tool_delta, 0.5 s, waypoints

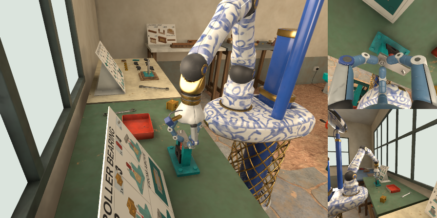R 87 400 537, 1 100 -1, -23 1 97, 22, tips 0 -19 133, 16 10 133, -16 10 132. Base. Camera 508, 1 46 89, 100 -2 0

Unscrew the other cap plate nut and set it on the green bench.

R500500502500500498488t500506500i494497500m504497501 B500500500
